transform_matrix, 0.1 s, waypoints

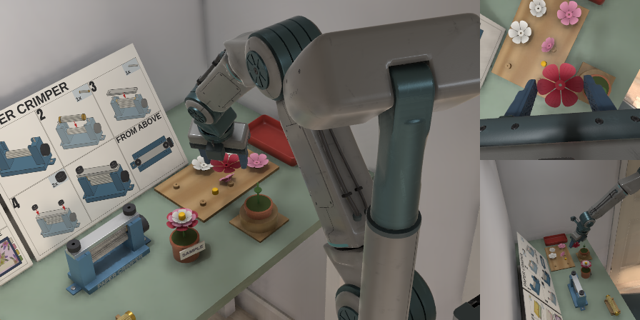R 616 -93 144, 27 -28 -92, -75 -66 -2, 65. Camera -467 574 1158, 66 -42 -62, -57 -82 -4
matrix: 0.606 -0.749 0.267 0.616 -0.695 -0.662 -0.280 -0.093 0.386 -0.016 -0.922 0.144; gripper: 0.065

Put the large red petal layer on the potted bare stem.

matrix: 0.610 -0.750 0.255 0.563 -0.696 -0.661 -0.281 -0.117 0.380 -0.006 -0.925 0.149; gripper: 0.061
